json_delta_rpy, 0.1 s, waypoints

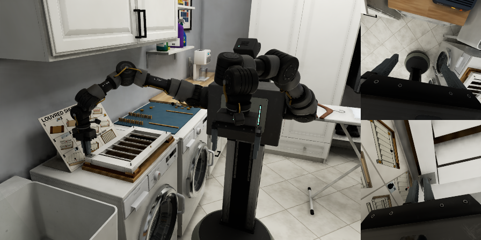R 443 -700 86, 0 0 -100, -2 100 0, 13. L 606 59 335, 0 0 -100, 0 -100 0, 110. Base. Camera 1276 178 692, -85 -37 -37, -40 92 0

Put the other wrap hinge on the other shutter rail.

{"right": {"position": {"x": 0.2, "y": -0.3, "z": 14.6}, "rotation": {"roll": -0.1, "pitch": 0.1, "yaw": 0.2}}, "left": {"position": {"x": -0.2, "y": -0.1, "z": 0.1}}, "base": {"forward": 0.3, "left": 0.0, "turn_left": 0.0}}
